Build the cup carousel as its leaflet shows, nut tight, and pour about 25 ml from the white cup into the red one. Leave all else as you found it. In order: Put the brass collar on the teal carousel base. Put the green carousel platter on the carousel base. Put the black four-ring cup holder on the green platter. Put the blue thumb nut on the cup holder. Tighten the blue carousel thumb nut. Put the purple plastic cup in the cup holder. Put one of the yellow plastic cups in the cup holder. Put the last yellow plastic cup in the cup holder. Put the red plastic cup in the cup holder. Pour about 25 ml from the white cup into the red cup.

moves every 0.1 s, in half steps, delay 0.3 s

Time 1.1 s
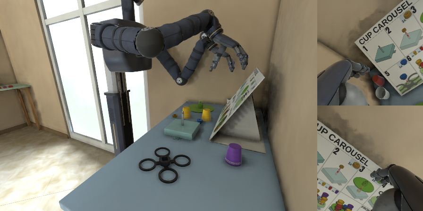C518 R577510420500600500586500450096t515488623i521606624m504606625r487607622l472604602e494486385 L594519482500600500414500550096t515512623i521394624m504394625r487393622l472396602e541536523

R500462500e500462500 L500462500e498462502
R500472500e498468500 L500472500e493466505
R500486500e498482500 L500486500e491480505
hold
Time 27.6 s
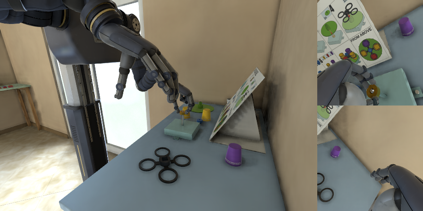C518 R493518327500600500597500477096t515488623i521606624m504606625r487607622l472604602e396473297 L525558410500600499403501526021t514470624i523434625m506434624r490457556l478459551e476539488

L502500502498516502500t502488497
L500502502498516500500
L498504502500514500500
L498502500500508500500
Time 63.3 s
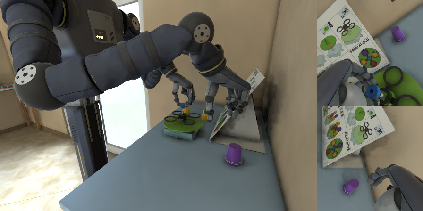C518 R542538345500600500593499537060t515510624i524584625m506584625r490540566l479539559e444512325 L526551410500600500408500539023t515473624i524435625m506434625r490458556l478458551e486536491

L500510502
L500520502
L500518502
L500510500
L500504500502506500500
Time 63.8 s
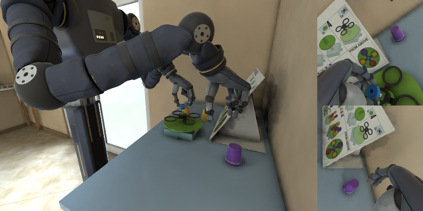C518 R542538344500600500593499537060t515510624i524584625m506584625r490540566l479539559e444512325 L526553410500600500408500539023t515473624i524435625m506434625r490458556l478458551e485536492

L500500500502514500500
L500500502500516500500
L500500502498516500500
L498500500498516500500
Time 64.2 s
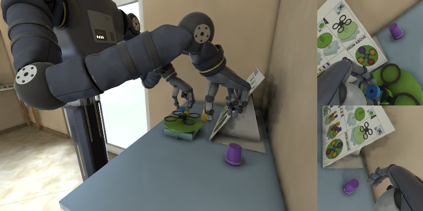C518 R542538344500600500593499537060t515510624i524584625m506584625r490540566l479539559e444512325 L526554410500600501410499544023t515473624i524435625m506434625r490458556l478458551e485536494

L498500500500516500500
L500500498500516500500
L500500498500516502500
L502500500500516500500
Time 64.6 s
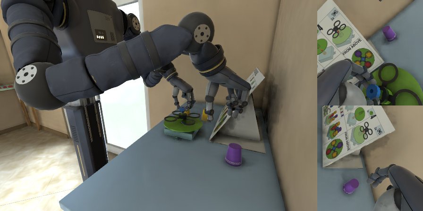C518 R542538345500600500593499537060t515510624i524584625m506584625r490540566l479539559e444512325 L526554410500600500415500553023t515472624i524435625m506434625r490458556l478458551e487534497

L502500502500516500500
L500502502500516500500
L500504500500514500500
hold
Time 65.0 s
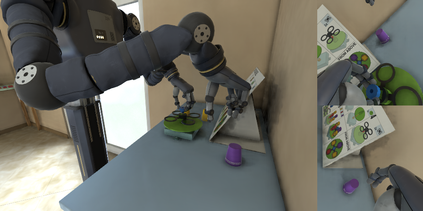C518 R542538345500600500593499537060t515510624i524584625m506584625r490540566l479539559e444512325 L526554410500600501424499565023t515472624i524435625m506434625r490458556l478458551e490532500

hold
hold
L500502500498510500500t501493499r500499500
L500504500498522500500t500494499m500503499
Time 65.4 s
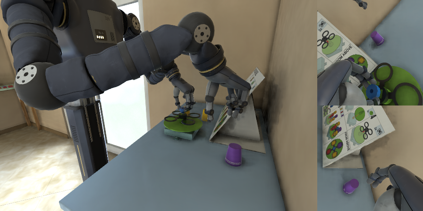C518 R542538345500600500593499537060t515510624i524584625m506584625r490540566l479539559e444512325 L526555410500600501428499569023t515472624i524435625m506434625r490458556l478458551e491531502

L500504500500544500500m500502499
L500502500500570500500t500494499i499504499l500500501
L500502500500586502500t500495499r500500501
L500502502500596502500i500503499
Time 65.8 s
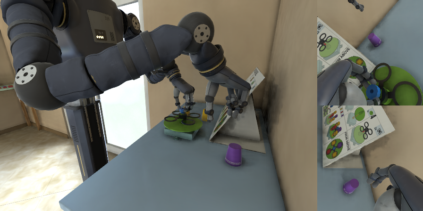C518 R542538345500600500593499537060t515510624i524584625m506584625r490540566l479539559e444512325 L526556410500600500442500581023t515473624i524435625m506435625r490457556l478458551e495528506

L500502502500600502500m501501500r500501501l501501501
L500502500500600502500t500494499e557466476
L500502500500598502500i499504499m500502500
L500502500500600502500t500493498
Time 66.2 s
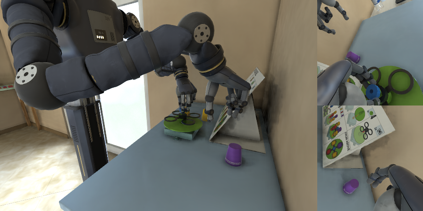C518 R542538345500600500593499537060t515510624i524584625m506584625r490540566l479539559e444512325 L526556410500600501508499600024t515473624i524435625m506434625r490457557l478459552e511515510

L500502500500600502500l500499500
L500502500500600502500t500494498
L498502500500600500500
L498502500500600500500t500492498i499506499m500503499r499499499l500500499
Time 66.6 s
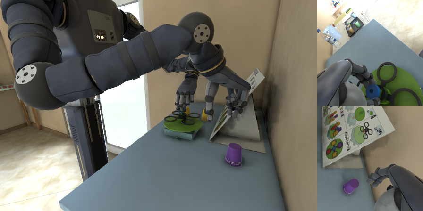C518 R542538345500600500593499537060t515510624i524584625m506584625r490540566l479539559e444512325 L526556410500600500567500574023t515472624i523434625m506434625r490458557l479459552e522511498

L498500500500600500500t500490498m500504499e531472418
L498500500500600500500t501489498e544444424
L498502498500600500500r500500499e549420427
L500502498500600500500t500490498m500502500e543410426
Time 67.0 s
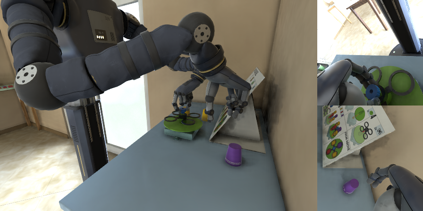C518 R542538345500600500593499537060t515510624i524584625m506584625r490540566l479539559e444512325 L526556410500600500600500507023t515473624i523435625m506435625r490457557l478459552e529507480

L500500500500598500500t499492498i500504499m500501500e533410427
L500502500500598500500t499493499e518426432
L500502500500600500500t499495499i500503499m501501499e508438441
L498502500500592500500r500500501l501500501e505436448
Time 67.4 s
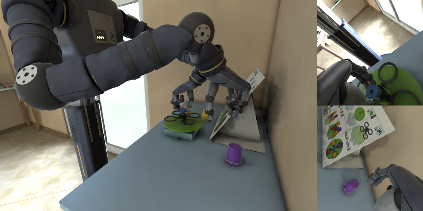C518 R542538345500600500593499537060t515510624i524584625m506584625r490540566l479539559e444512325 L526556410500600500571500430023t516473624i523435625m506435626r490457556l478459551e538488464

L498502500500556500500t499496499m500501500
L500500500500520500500r500501502l501501502
Lt499494499
Ll500500501
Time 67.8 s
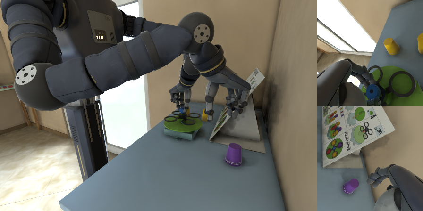C518 R542538344500600500593499537060t515510624i524584625m506584625r490540566l479539559e444512325 L526556410500600500517500401024t515473624i524435625m507434625r490457557l479459552e540476454

Lt499495499i500502499
Lt500499500i500501500m500501500
Lt500501500i500499500m500499500
Lt500503500i500498500m500498500
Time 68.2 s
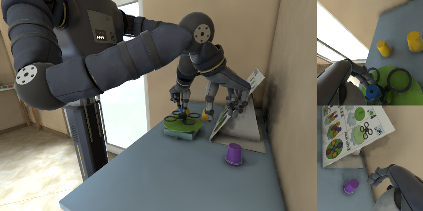C518 R542538345500600500593499537060t515510624i524584625m506584625r490540566l479539559e444512325 L526556410500600500515500401024t515473624i524434625m506434626r490458558l478459553e540476454

Lt500504500i500497500m500496500
Lt500504500i500495500m500495500
Lt500503500i500495500m500495500r500500502l501501502
Ll500501504
Ll500500503
Lr500500502l500500503
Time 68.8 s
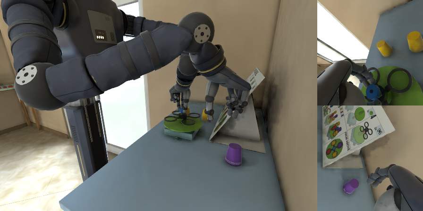C518 R542538345500600500593499537060t515510624i524584625m506584625r490540566l479539559e444512325 L526556410500600500515500401034t515478624i524429625m506429626r490458559l478459553e540477454

L500500500500494500500
L500500500500458500500r500500502e502504511
L500500502500420500500r500500502l500500501
L500500502500404500500r500500502l500500501
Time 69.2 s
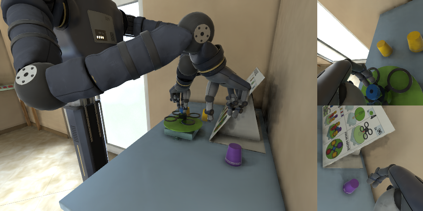C518 R542538345500600500593499537060t515510624i524584625m506584625r490540566l479539559e444512325 L526556410500600500517500401036t515479624i524428625m506427626r490458562l478460557e540477454

L500500502500402500500r500500502e507516552
L500500500500402500500
L500500500498402500500r500501501l501501501
L500500500498402500500r500501501e504506580
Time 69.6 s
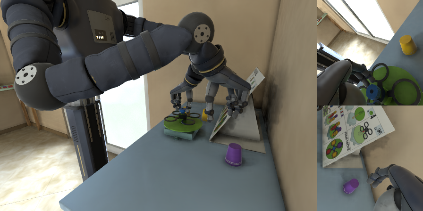C518 R542538345500600500593499537060t515510624i524584625m506584625r490540566l479539559e444512325 L526556410500600500575500433036t515479624i524428625m506427626r490458564l478460558e541480462

L500498500498402500500
L500498502498402502500r500501501
L500500502498402502500e492496590
L500500502500402500500
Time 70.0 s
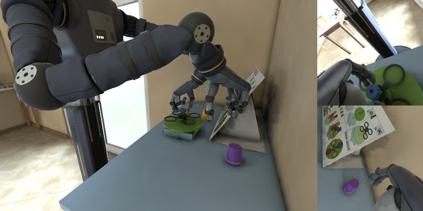C518 R542538344500600501593499537060t515510624i524584625m506584625r490540566l479539559e444512325 L526556410500600501599500512036t515479624i524428625m506427626r490459565l479461559e541482479

L498500500500404500500
L496500499498414500500
L498500500498422498500e489480549
L498498500498428498500
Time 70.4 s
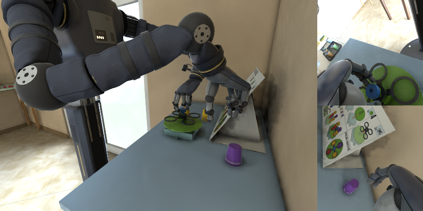C518 R542538345500600501593499537060t515510624i524584625m506584625r490540566l479539559e444512325 L526556410499600501572499570036t515479624i524428625m506427626r490460566l479461560e539480497

L496498499498432500500e479518541
L496500499498432502500e464558542
L498500502500428500500e455576539
L500500502500420498500e453578524
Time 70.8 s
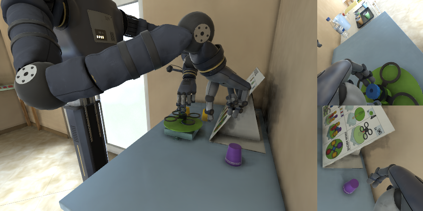C518 R542538344500600501593499537060t515510624i524584625m506584625r490540566l479539559e444512325 L526556410500600500524500597036t515479624i524428625m506427626r490460566l479461560e536480507

L502500500500410498500
L502500498500404500500
L503500496500402500500
L500500498500400498500
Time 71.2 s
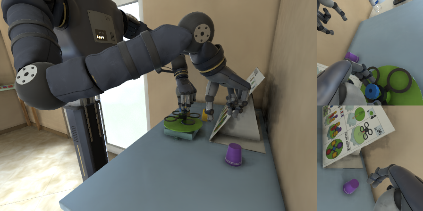C518 R542538345500600500593499537060t515510624i524584625m506584625r490540566l479539559e444512325 L526556410499600500457500590036t515479624i524428625m506427626r490460566l479461560e526495512

L498500500502412498500
L498500500502450498500
L498500500502484498500
hold
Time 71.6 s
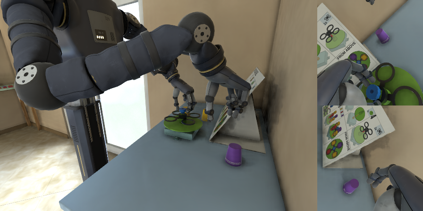C518 R542538344500600500593499537060t515510624i524584625m506584625r490540566l479539559e444512325 L526556410499600499410500544036t515479624i524428625m506427626r490460566l479461560e520511503

Lt500495500i500505500m500506499
hold
Lt500495500i500505500m500506500
Lt500499500i499500500m501500500
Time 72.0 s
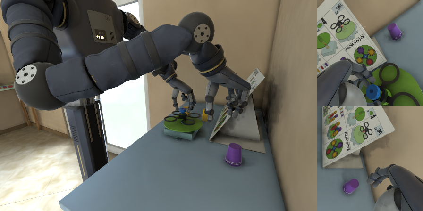C518 R542538345500600500593499537060t515510624i524584625m506584625r490540566l479539559e444512325 L526556410500600500409500542032t515477624i524430625m506430625r490460566l479461560e519513500

Lt501491498i499504499m500503499r500500499l500500499
Lt501485496i499507498m500506497r500500497l500500497
L500500500500512500500t501490497i500505499m500505498l501500497e510486510
L500502500500550500500t500490497r500500497
L500502500500584500500t500489497i499505499m500505499r500500497l501499497
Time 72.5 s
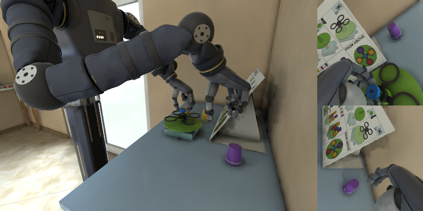C518 R542538345500600500593499537060t515510624i524584625m506584625r490540566l479539559e444512325 L526556410500600500409500542024t515472624i523434625m506433625r490460565l479461558e519513500

L500500500500596502500t501487497
L500500500500596502500t501486496i499506498m500506498r500500497
L500502500500590502500t501485496i499507498m500507497r500499497l500500498e531430520
L498502500500584502500t501486496l500500498
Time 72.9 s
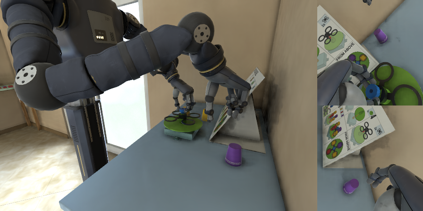C518 R542538345500600500593499537060t515510624i524584625m506584625r490540566l479539559e444512325 L526556410500600501435500576023t515472624i523434625m506434625r490460561l479460555e524502510

L498500500498580502500m500506498r500499498l500500498e535440486
L500500500498576502500i500506499r500499498l500499498
L500500500500572500500
L500500500500574500500
